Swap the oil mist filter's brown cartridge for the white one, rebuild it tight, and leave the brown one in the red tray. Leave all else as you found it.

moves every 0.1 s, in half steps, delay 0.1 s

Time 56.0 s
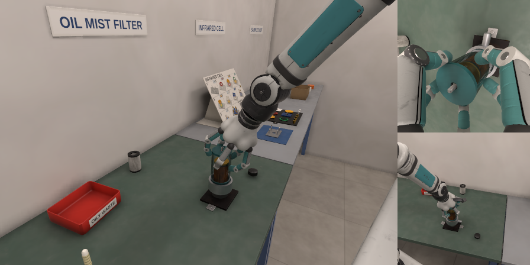C524 R519583399465588533512539409060t500462646i534489646m523532647r479530646l463488647e593454331

R503494500t500515494i483505493r511484492
R501480501494500495500l520506492
R500464500490500491500
R501454499t500514495
R503448500
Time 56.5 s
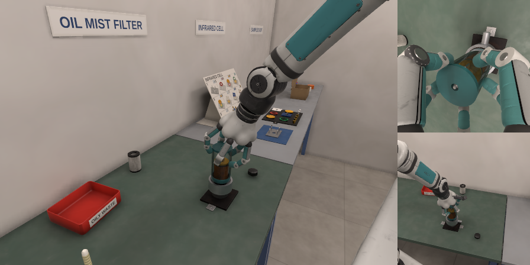C524 R519578399469591528514534407057t500464645i532489645m523530646r480529645l465489646e595454329

R503442500
R503438500
R503432500
R501428501
R503426500
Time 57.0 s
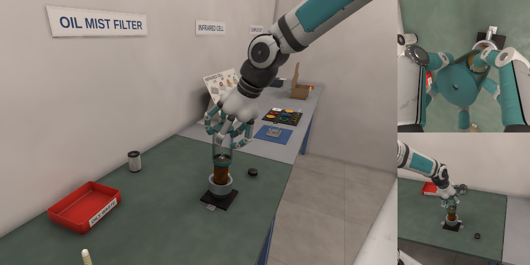C524 R519561399469591529514534407057t500464645i532489645m523530646r480529645l465489646e604453321

R502428504
R500448521500504500500
R497474545500508500500i485506494m486483491l520505492
R492506571500510500500
R490530585500510500500
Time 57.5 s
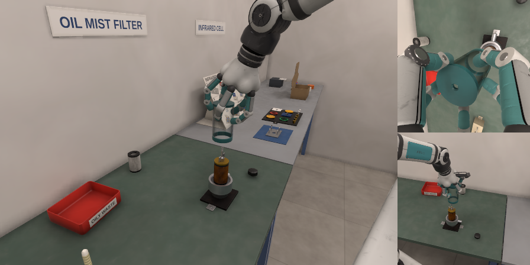C524 R518548406470591530510534406057t500464645i533490645m522531646r480528645l465489646e602453323

R492546590500512500500
R493554585500510500500
R494562578501508501500
R494568573501508501500
R495572565503508500500
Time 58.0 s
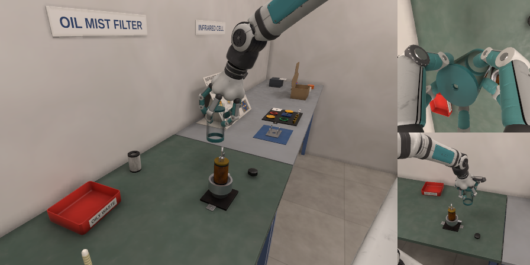C524 R515563429473591531501533406057t500464645i533490645m522531646r479528645l465489646e587458342

R494578560503508500500
R495584550501506501500
R498588538
R500588524501502501500
R501580511
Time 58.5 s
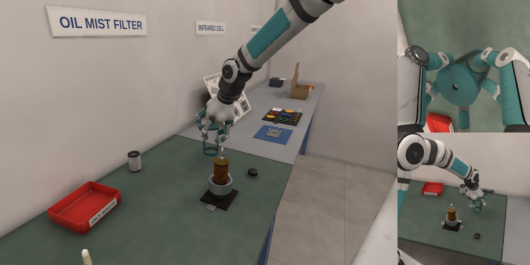C524 R513586444475591533497533406057t500464645i533490645m522531646r479528645l465489646e576468359

R502556504
R503532500
R503514497
hold
Rm486482491r511486493
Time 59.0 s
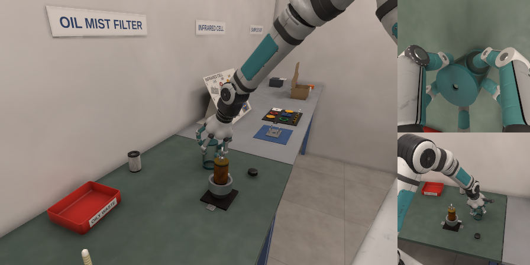C524 R513598445475591534496534406057t500464645i533490645m522531646r479528645l465489646e573472363

hold
Rt500513496i487504496m487484493r511486494l516504496
Rt500503501i500500502m492491498r504495500l502500501
Rt500482506i533489506m507511505r493510504l473490506
Rt500462505i561480497m521529505r481526506l446482498
Rt500454500i570477483m527536502r474535503l437480487
Rt500468496i550484479m522530497r478530498l450484479
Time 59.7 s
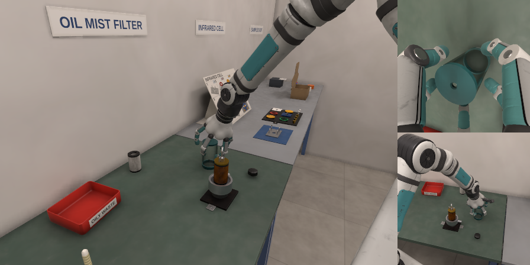C524 R513598445475591534496534406104t500436652i575476650m535548652r468545652l427476650e573472363

Rt500483495i525492484m513518494r485520495
Rt500492497m506509496r491512496l486495489
Rt500495498i504499496m503504498
Ri502499498
R503492500t500507500m499499500r501499499
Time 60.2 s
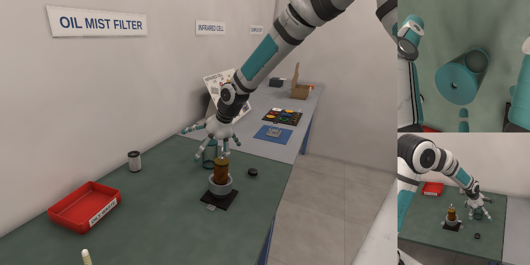C524 R513598445475591534496534406158t500409646i612464630m553573647r447572647l388463630e573472363

R503468500t500511500m497495500r503496499
R503442500499506501500t500513500m495493500r505494500
R503428497493524507500t500510500m494492500r506493500
R501424496488544516500t500507500m494492500r506492500
R504426493483562525500t500505500m494492500r506491500
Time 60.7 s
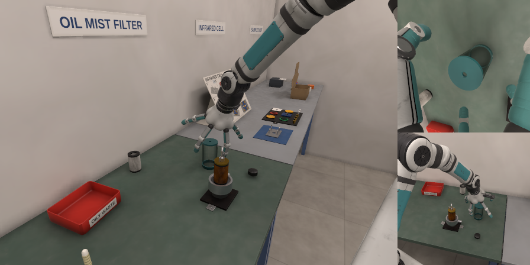C524 R513585444475591534483530406140t500425647i613463629m546564647r454564647l388463629e578466357

R505432486480572528500t500504500m494491500r506491500
R506438478479576529500t500505500m494491500r506491500
R507440471477578531500t500506500m494491500r507491500
R511446461477578531500t500507500m494492500r507491500
R513452453477578531500t500507500m493491500r507491500
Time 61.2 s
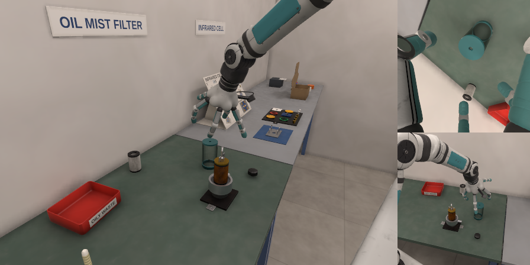C524 R515568439474591534421500439112t500433647i613463629m537551647r463551647l388463629e585459346

R514460446477578531500t500507500m493491500r507491500
R514470440476576532500t500508500m493491500r507491500
R515480436476576532500t500508500m493491500r507491500
R517486434475576531500t500508500m493491500r507490500
R518494433475576531500t500509500m493490500r507490500
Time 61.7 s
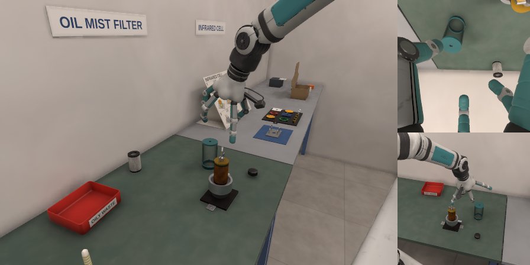C524 R518559422472590534406467511082t500445647i613463629m527538647r473537647l388463629e595454332

R517502431473576532500t500510500m493491500r504494500
R517508431473576532500t500511500m497495500r503495500
R517512434472576531500t500511500m498496500r502496500
R515518436472576531500t500511500
R514524440470572530500t500503499i499500501m497496499r503496499l500501501
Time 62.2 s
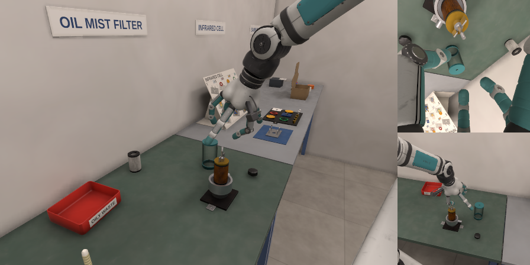C524 R522561404469589532453456576056t500461647i613463629m520528647r480528647l388463629e604453321

R513524453476558524500t500507497i495502504m495493497r505493497l503501503
R510518468482540516500t500501500i500501500m500500499r501500500l500501500
R505508486492520509500t500502501i501500499r499502501l499500499
R503502497497506503500m502504501
Rm501502501
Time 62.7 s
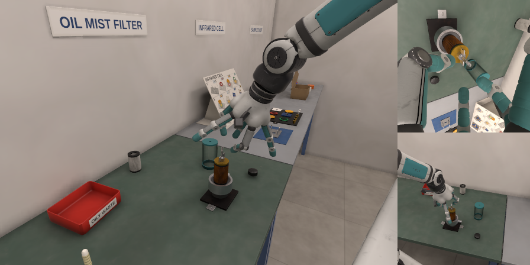C524 R525566394467589531494465594048t500467646i612464630m519525646r482525647l388464629e607452318

Rr499501500
R500500503500496497500
R495502509501482487500
R487506515497464476500
R481512521491450465500
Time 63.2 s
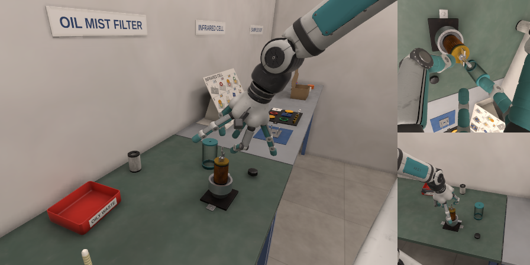C524 R524567395470591528482466592050t500467647i612464629m519527647r481527647l387464629e602453322

R478518524485442460500
R481524521482436460500
R487528515481436464500
R493534510485438475500
R497536506489446485500
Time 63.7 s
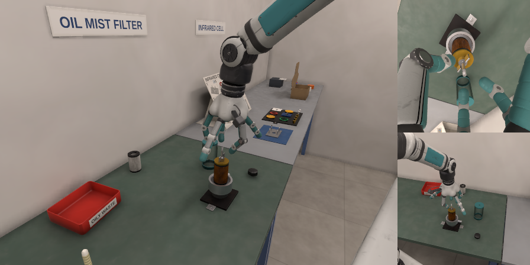C524 R519574400496600504427494568050t500467647i612464629m519527647r481527647l387464629e584458340

R501538501495470493500
R503534500
R504520498
hold
hold
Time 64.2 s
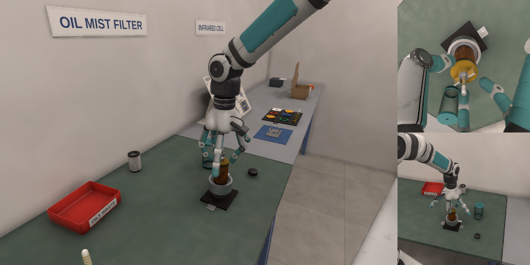C524 R519582400501600500415500553050t500467647i612464629m519527647r481527647l387464629e580460343

Rr501499500
R500498500499498501500t500504500m498497500r503497500
Rt500507500m496494500r505494500
R503496500500498500500t500510500m494491500r506492500
Rt500511500m493490500r506491500
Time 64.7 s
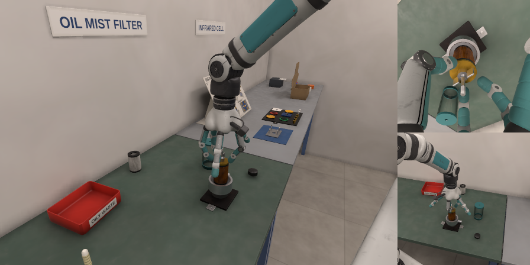C524 R519582400500600500414500552037t500474647i612464629m516522647r485522647l387464629e580460343

R503498500501498501500t500511500m493490500r507490500
Rt500502499m498498499r502497499l501500501
R503498500500498500500t500506497i498501502m496495497r504494497l503501503
R503498500500496500500t500503500i501500500m498497500r502497500l501500500
R503498500500494500500t500502500m499498500r501498500l500499500
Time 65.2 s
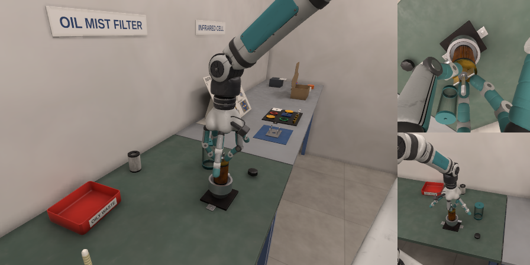C524 R519582400500600500413500549015t500485646i612464630m509513646r491512646l389464631e580460343

R503498500500486500500t500504498i497501503m498497498r502497498l503501502
R501498499500452500500t500507495i494501505m496495495r504494495l506502505
R501498499500416500500i494501505m496495496r504495496
R503498500500402500500t500502499i494502505m499498500r502499499l506502505
R503500500500400500500i494502505l506502505
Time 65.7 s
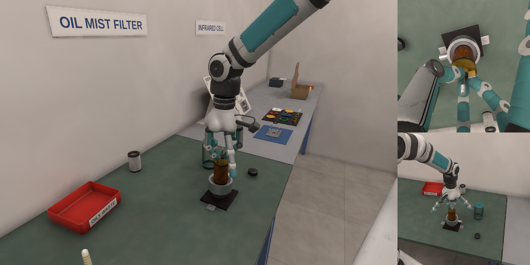C524 R519581400500600500400500497008t500489643i606465635m506512644r493508644l394466635e580460343

R503500500500398500500r501501501l506502504
R503502500500398500500i498501502m502496499r501500500l505502503
R503502503500398500500t500503499m503494498r503499499l504501503
R503502503499398501500m504493498r504498498l504501503
R501502501499398501500t500504498m501493497r504498498l505502503
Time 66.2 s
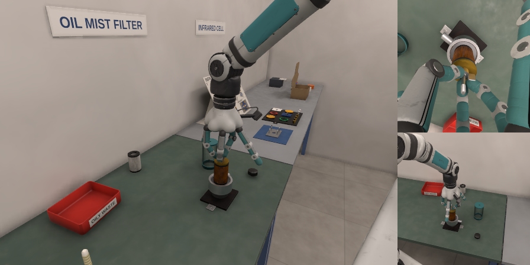C524 R518581400500600500446500416008t500489644i603467638m505513645r492508644l402468640e580460343

R503500500500398500500i499500501m498494497l503501502
R504500501501398501500t500504498i498500501m499494497l503501502
R504500501501398501500r503498498l504501502
R504500501500400500500i498501501l503501501
R501500501500406500500i496502502
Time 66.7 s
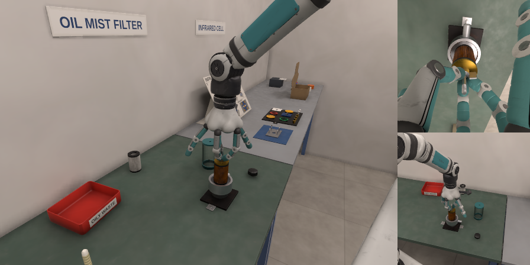C524 R519581400500600500539500408007t500490643i600467640m506512645r493508643l408470644e580460343

R501500501500442500500i495502503r503498499l502501501
R503500503500480500500i494502503l503501501
Ri494502503
Rm498494497
Rt500502499m499495498r502498499
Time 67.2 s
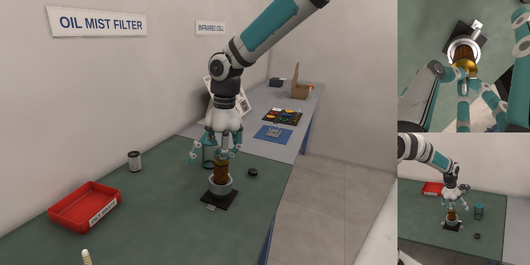C524 R519581400500600499562499422007t500490643i592470644m506512645r493508644l411471645e580460343

Rt500501500i501500500m500498500r501499500l499500500
R501500501501504501500t500499500i503499499m500501500r500501500
Rr499501500
R504502501500504500500t500499500m501501500r499501500
R503500500t500498500m501501500r499501500
Rt500496500m503502500r498503501
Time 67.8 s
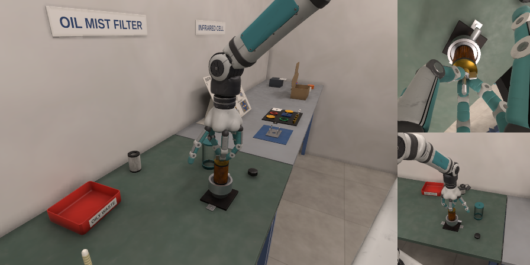C524 R519581400500600500560500420010t500489643i595469643m507514645r493509643l410471645e580460343

R503500500503500503500t500491501i506498496m506506500r494509501l493497496
R504498498507496507500t500487503i510496493m509509501r490515503l487496492
R505496494511496512500t500485502i514495490m510510501r490515502l485495490
R508500488515498516500t500486502i511496491m509510501r492512502l485495490
R510506483519498520500t500487501i508498493m508510501r493510501l489496492
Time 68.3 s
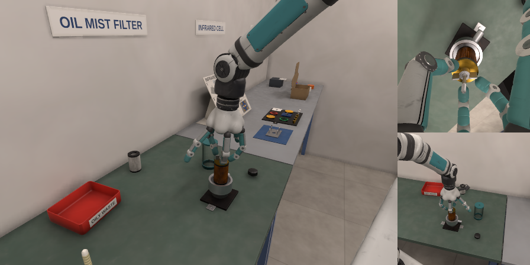C524 R519582399492599508561511422044t500471646i609464633m517525646r482525646l395466635e584458339

R510510477524498524500t500488501m508510501r494509501
R510516471527496530500t500491500i502499498r495507500l497499497
R510518468527496530500i502499498r497505500
R510510468518496519500
R510502468506494508500t500499500l497499497
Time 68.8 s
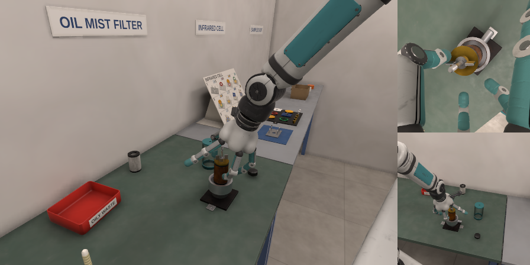C524 R520585392469591528558541430070t500456647i607465634m525535647r475534647l390464632e593454329

R518500471
R529498477
R532498489500504500500
R534498498500506500500t500503500
R530498511499508499500
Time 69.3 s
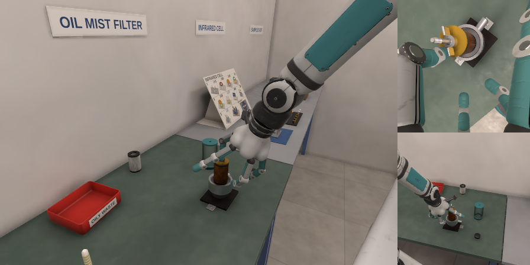C524 R527585387468590528557542430071t500455647i607465634m525535647r475535647l388464630e599453325

R525498523499508499500t500503500
R513500531500508500500
R502500534500506500500
R489498533500504500500t500499500
R479498527t500498500
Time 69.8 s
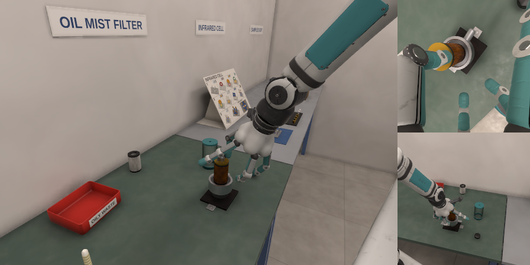C524 R529585394470591529553541426067t500461646i607465634m525535647r475535647l388464630e597453328

R472498515500498500500t500496500
R469498504500494500500t500495501
R473498491501494501500
R478500480501492501500t500496501
R489498471500492500500
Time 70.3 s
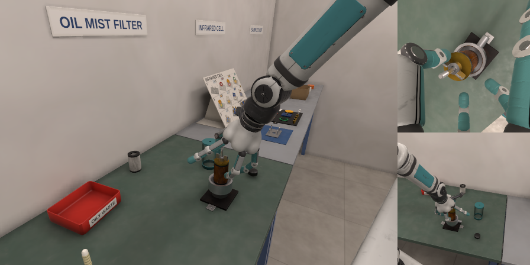C524 R521585394469591529556542429071t500456647i607465634m525535647r475535647l388464630e593454330

R500498467500494500500
R513498468499496501500t500501499
R523498472
R532498483500500500500t500503499
R534500493500502500500t500504499
